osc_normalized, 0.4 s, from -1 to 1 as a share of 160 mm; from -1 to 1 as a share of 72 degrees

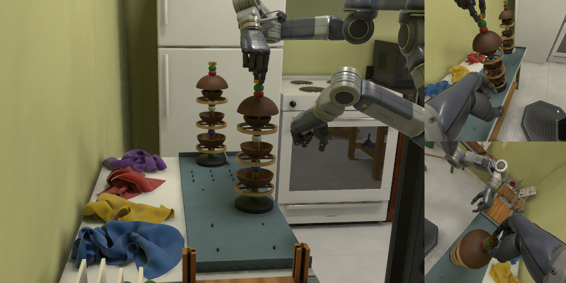R 470 56 402, 0 -1 -100, -8 100 -1, 13, tips 15 26 124, 15 64 126, 6 44 74, -10 40 65, -21 39 59. L 354 218 253, -29 -31 -91, -72 70 0, 19, tips 15 -23 125, 16 -71 125, 6 -43 74, -10 -40 66, -22 -39 60. Base. Camera 747 1347 601, -11 -95 -28, -99 11 1

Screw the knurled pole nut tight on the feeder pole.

[-0.004, -0.002, 0.001, 0.001, 0.000, -0.534, 1.00, 0.007, 0.047, -0.016, 0.009, -0.045, -0.015, 0.000, 0.001, -0.017, 0.000, 0.000, -0.017, 0.005, 0.004, -0.016, -0.001, -0.003, 0.001, 0.000, 0.000, 0.000, 0.60, 0.000, 0.000, 0.000, 0.000, 0.000, 0.000, 0.000, 0.000, 0.000, 0.000, 0.000, 0.000, 0.000, 0.000, 0.000, 0.000, 0.000, 0.000]
